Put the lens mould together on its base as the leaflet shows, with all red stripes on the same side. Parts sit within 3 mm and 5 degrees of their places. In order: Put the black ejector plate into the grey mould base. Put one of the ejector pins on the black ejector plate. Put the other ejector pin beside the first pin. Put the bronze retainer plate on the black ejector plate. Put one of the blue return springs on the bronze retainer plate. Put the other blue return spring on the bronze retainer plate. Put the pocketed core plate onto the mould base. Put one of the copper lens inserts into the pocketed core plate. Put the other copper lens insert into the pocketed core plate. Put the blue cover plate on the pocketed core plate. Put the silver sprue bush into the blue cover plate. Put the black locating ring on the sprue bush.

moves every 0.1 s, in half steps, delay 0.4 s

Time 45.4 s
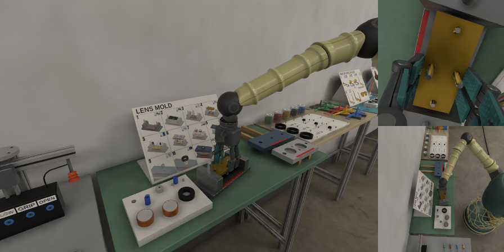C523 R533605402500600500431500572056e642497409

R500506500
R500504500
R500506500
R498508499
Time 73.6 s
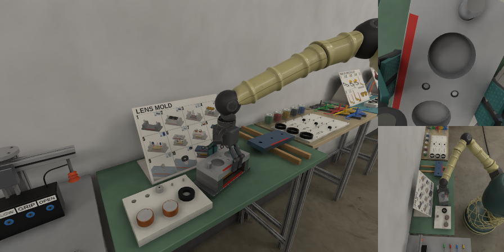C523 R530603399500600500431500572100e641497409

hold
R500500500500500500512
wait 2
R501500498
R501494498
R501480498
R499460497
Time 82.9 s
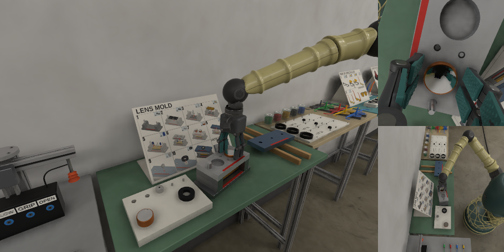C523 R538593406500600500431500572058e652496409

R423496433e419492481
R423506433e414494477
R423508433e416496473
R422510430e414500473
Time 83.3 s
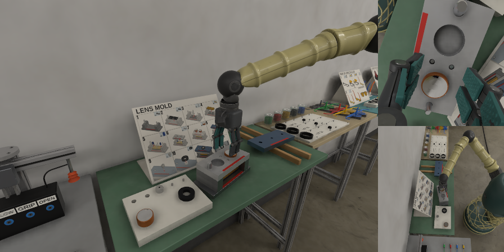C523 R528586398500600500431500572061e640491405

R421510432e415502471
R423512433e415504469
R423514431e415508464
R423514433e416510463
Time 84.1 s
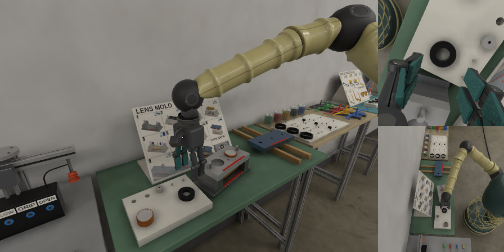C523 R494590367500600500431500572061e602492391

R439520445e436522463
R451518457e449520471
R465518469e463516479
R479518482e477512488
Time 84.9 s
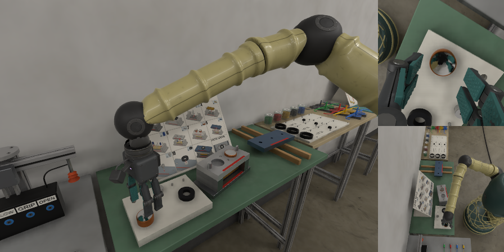C523 R467598344500600500431500572061e576499376

hold
R500512500
R500526500
R498532499
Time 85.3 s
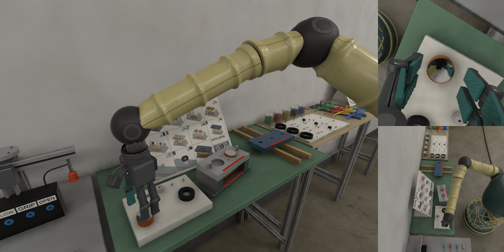C523 R466599344500600500431500572061e575500376

R500530500
R500524500
R500516500e496510505
R500508500e498508505
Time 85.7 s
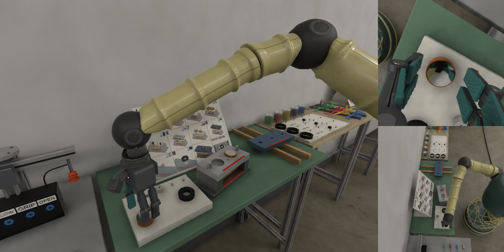C523 R466604344500600500431500572061e574501376

hold
hold
R501500498500500500473
hold
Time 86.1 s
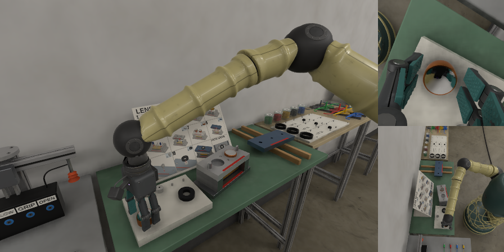C523 R466608344500600500431500572061e573503377

hold
hold
hold
hold
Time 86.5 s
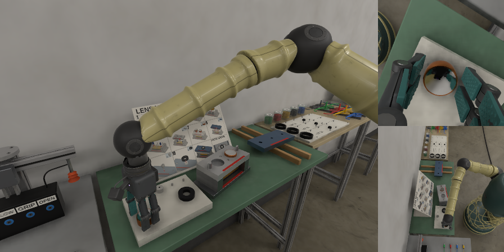C523 R466608344500600500431500572047e573503377

R500484500
R504466502
R526450511
R549442524
R566442534e569462531
R577450539e578466537
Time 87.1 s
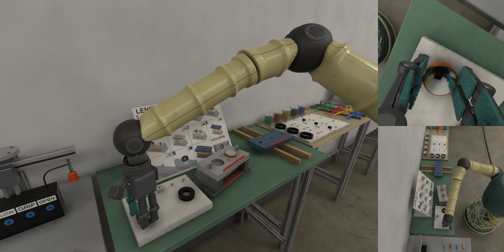C523 R466605344500600500431500572046e574502377

R582454543e584466537
R583454544e586468534
R580454546e585472531
R578454552e585476529
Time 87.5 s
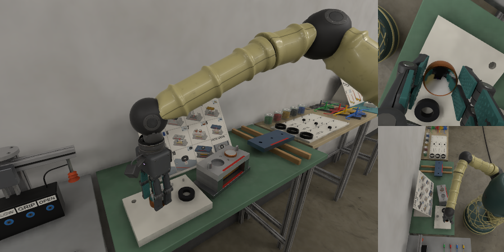C523 R480593351499600500431499572046e589493383

R571456558e584484528
R568456563e584488528
R564456568e578492526
R560458572e576496525
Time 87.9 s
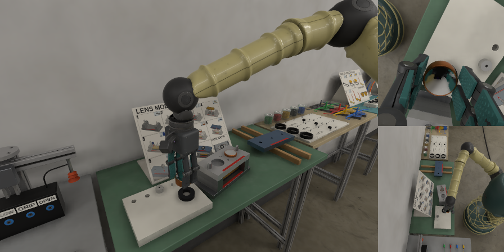C523 R497584361499600500431500572046e608487390

R560472577e573506528
R557492578e567512527
R548526565e547520527
R534554546e525524527
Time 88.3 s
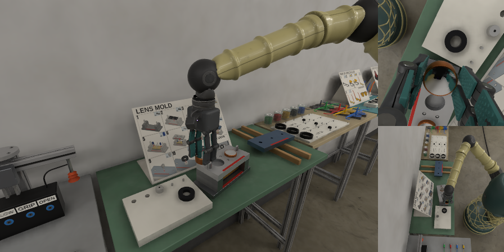C523 R511575376499600500431500572046e626485396

R517562525e506522520
R508552512e496518514
R503536503e494514508
R502522501
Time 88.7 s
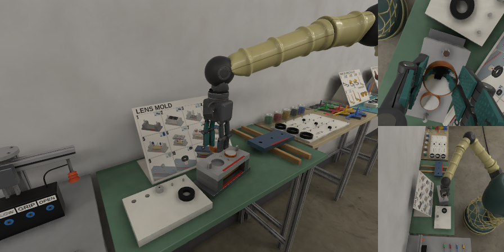C523 R522580390500600499431500572046e638489403

R500512500
hold
hold
R501496498
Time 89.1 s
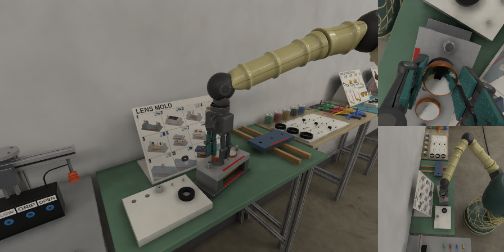C523 R523589392500600500431500572046e637492405

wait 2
R501500498
R501504498
R500506500
R498506499
R498506499
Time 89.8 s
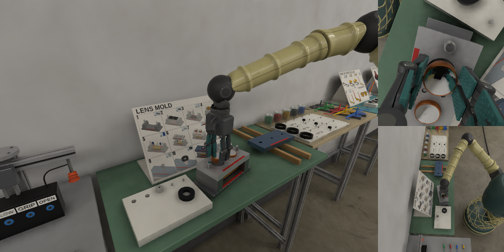C523 R523590392500600500431500572046e637493405

R501506498
R501506498
R500506500
R500506500
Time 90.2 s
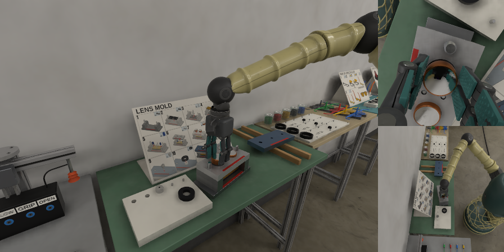C523 R523592392500600500431500572046e636493405

R500506500
R500504500
hold
R499498497
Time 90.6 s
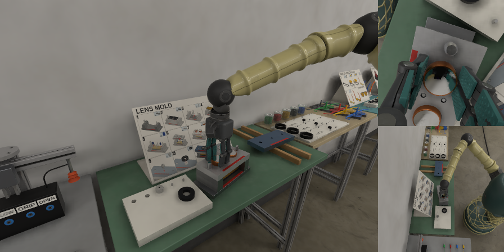C523 R523593392500600500431500572046e635494406

hold
hold
R500500500500500500512
hold
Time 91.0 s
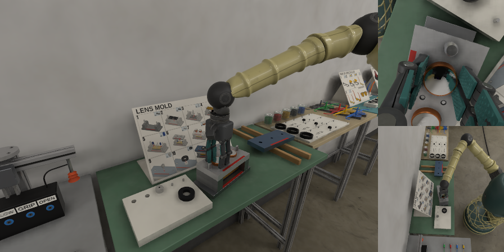C523 R523595392500600500431500572046e635494406

hold
hold
R500492500
R500476500
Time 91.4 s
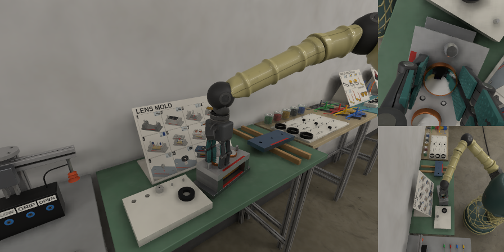C523 R523595392500600500431500572047e635494406

R515464511500502500500e524492500
R537462530500504500500e550494505
R557470549500504500540e568500509
R569482561500504500540e578508513
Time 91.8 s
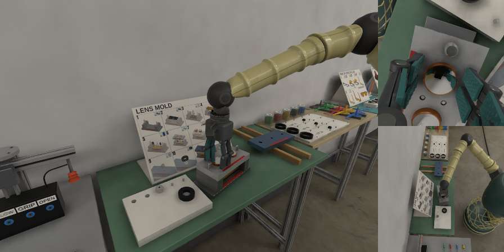C523 R523593392500600500431500572058e636493405

R576494566501506498540e583514515
R576502566501506498540e579516513
R576506566500506500500e578518511
R576508566500506500500e575520509
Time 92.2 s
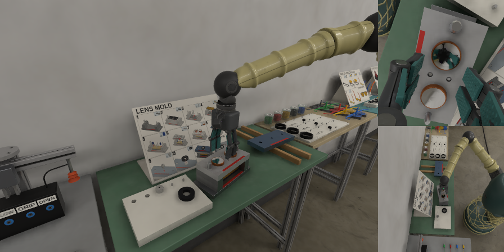C523 R532586400499600500433500574063e650493407

R576508566501506498500e573524508
R575510568501506498500e572526506
R575510568501506498500e568526504
R577510567501506498500e569528502
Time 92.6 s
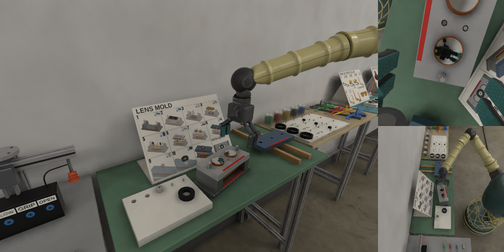C523 R547586413499600500436500577112e664496409

R576510566501506498500e567528501
R574510566501506498500e562528499
R576510566501506498500e561528496
R574512566502506501500e559530496
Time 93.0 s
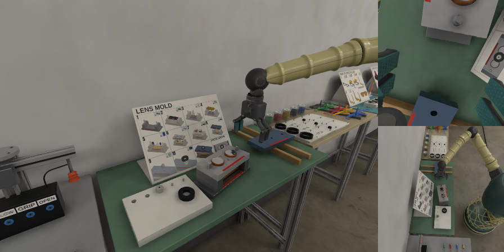C523 R566589430500600500440500580112e684504411

R572514565500506500500e552530497
R567516561501506498500e545530498
R558516552e536526498
R546516540501502498500e529522498
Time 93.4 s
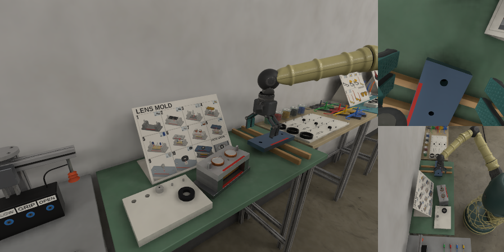C523 R583591445499600500443500582112e698511411

R533516530
R519516517
R508510508
R502502501
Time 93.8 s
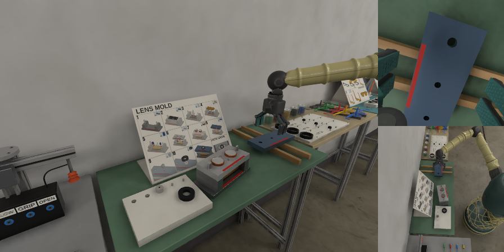C523 R597595458499600499446500584112e707517410

hold
hold
hold
R498512499
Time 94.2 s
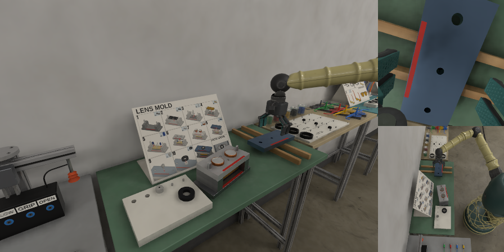C523 R601598461500600499447501585112e708519410

R501528498
R501542498
R500548500502502501500
R500544500
R499534497e499516508
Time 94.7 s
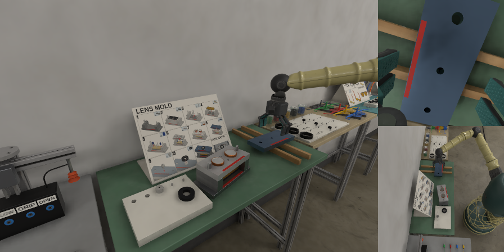C523 R601599461500600500447500585112e708519410

R498522499
R500516500
hold
R499500497
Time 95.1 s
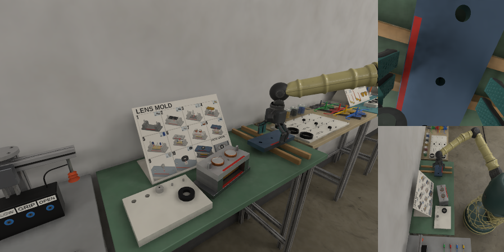C523 R601609461500600500447500585112e707521412

R499498497500500500476
hold
hold
hold
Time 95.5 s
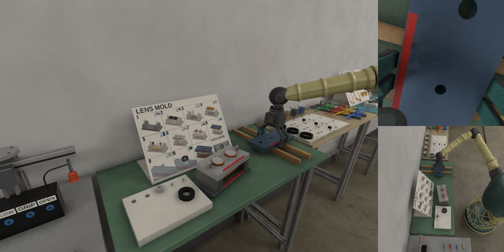C523 R602613461500600500447500585112e707523413

R498500499
hold
hold
R497482497
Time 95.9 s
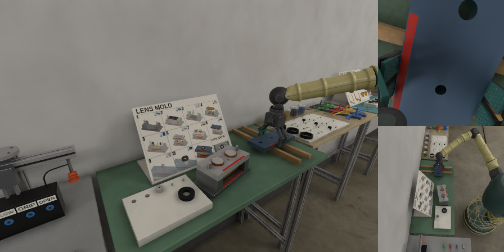C523 R601613461500600500447500585100e707523413

R494464493500498500500
R477438479500496500500
R457420463500494500500e481466494
R440416447501494498500e469464497
R429430438501494498500e458458497
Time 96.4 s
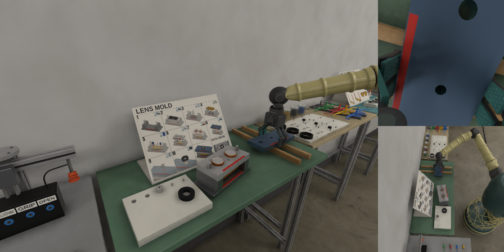C523 R601612461500600500447500585100e707523413

R423446433500494500500
R423458431500492500500
R421464428500492500500
R417468426501494503500e436466500
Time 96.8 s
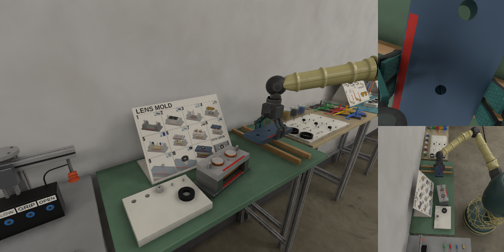C523 R589596451500600500443500582100e701514411

R418470429501494503500e436474502
R422472430500492500500
R420472429500492500500
R419472427500494500500e424470493
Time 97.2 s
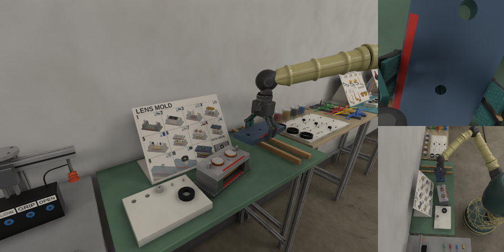C523 R572590435500600500440500580100e687505411

R417474426499494502500
R420480429499494502500
R422488430500494500500e420478488
R424494434502494501500
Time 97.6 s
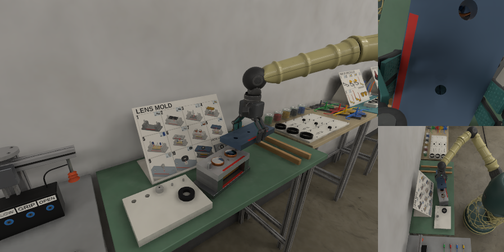C523 R554586420501600500435500576100e671498410

R438504446
R454512460499496502500
R475514478
R489512491
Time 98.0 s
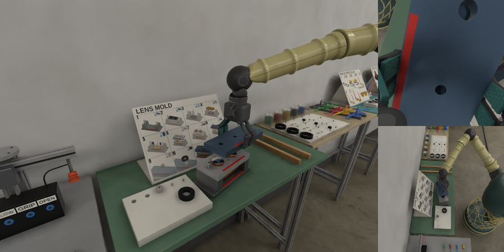C523 R537585405501600500432500573100e653493407

R499504497e498508505
hold
R500492500
hold
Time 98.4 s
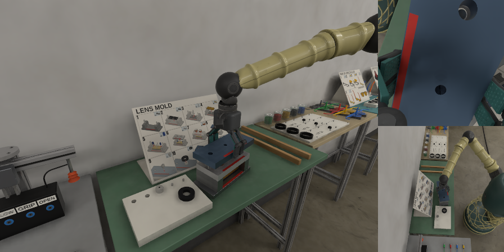C523 R530590399500600500431500572100e645493407

hold
R501494498
R501498498
R500500500
R500502500
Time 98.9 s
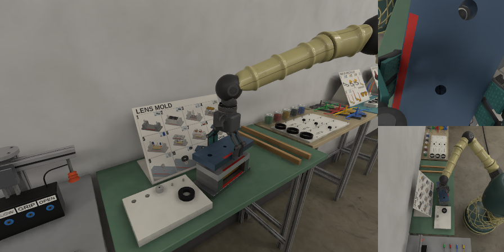C523 R530590399500600500431500572100e645494407

R501502498
R501500498
R499500497
R501502498
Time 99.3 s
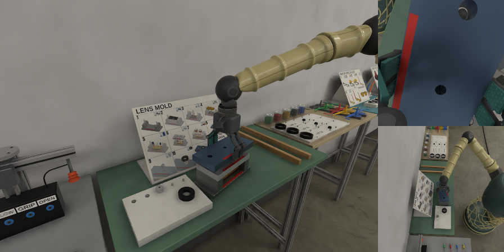C523 R530592399500600500431500572100e644494408

R501502498
R501500498
R500500500
R498500499
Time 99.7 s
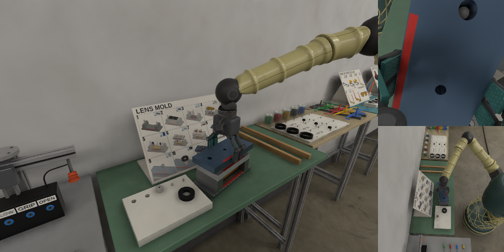C523 R530594399500600500431500572100e644495408

R500500500
R501500498
R501498498
hold
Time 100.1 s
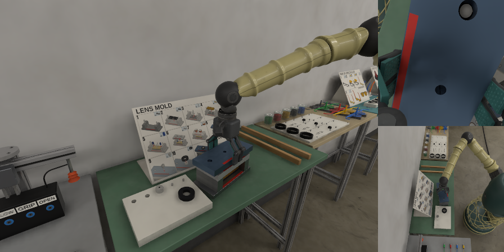C523 R530596399500600500431500572100e643495408

hold
R501492498
hold
hold
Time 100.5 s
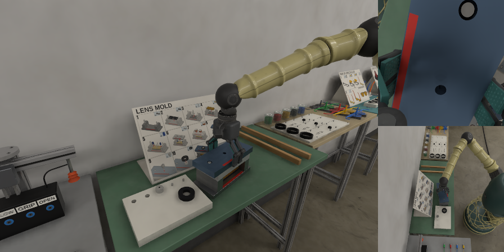C523 R531597399500600500431500572100e643496408

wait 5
R501498498500500500512
hold
hold
R500502500
R500500500
R498484499
R496464498
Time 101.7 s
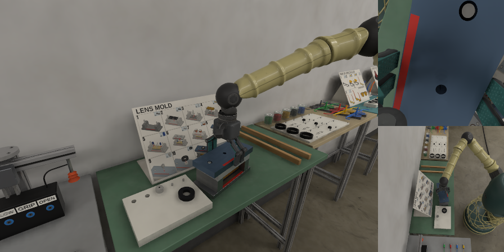C523 R531597399500600500431500572112e643495408

R493438497
R480424491500500500460e497478481
R449440477500500500460e461484480
R420468464501500498460e424490479
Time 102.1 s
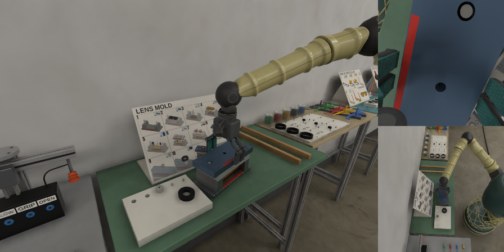C523 R530593399500600500431500572112e644494407

R404496460501500498460
R401516456500500500473
R405528458e402516480
R407534459e403524481
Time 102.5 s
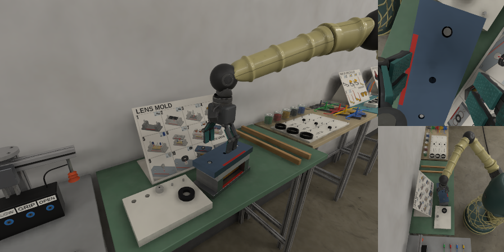C523 R520581395500600500431500572069e636490403

R408538461e404526479
R409538459e406528476
R410540460e411532474
R419540466e419534475
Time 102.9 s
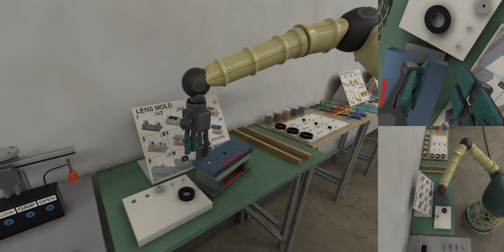C523 R499586385501600500431500572042e613493398

R433538473
R451534478
R471526487
R485520495
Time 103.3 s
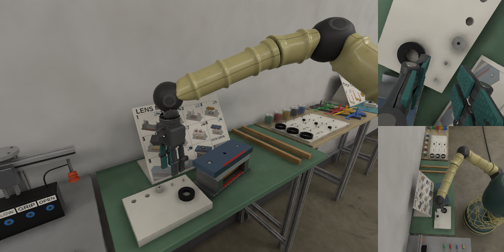C523 R480594377501600500431500572042e593500392

hold
R500502500
hold
hold
